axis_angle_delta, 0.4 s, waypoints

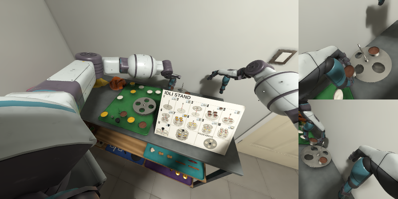R 960 103 194, 11 18 -98, 52 83 21, 119, tips 21 -14 152, 30 130 154, 6 130 154. L 818 394 99, 0 -1 -100, -98 -21 1, 46, tips 21 -25 153, 33 -92 155, 9 -91 154. Base. Head 42 43. Camera 161 55 629, 54 49 -69, 67 -74 0

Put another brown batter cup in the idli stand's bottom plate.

right position: 0.0 0.0 0.1; thumb: 0.0 0.0 0.0; index: 0.0 0.0 0.0; middle: 0.0 0.0 0.0
left position: 2.3 -2.8 -1.1; rotation: 0.50 -0.56 0.67 0.9; gripper: 3.1; thumb: 0.1 -1.6 -0.3; index: -0.1 1.0 -0.1; middle: 0.0 0.7 -0.1
base: 0.0 0.0 0.0
head: 0.0 -0.1
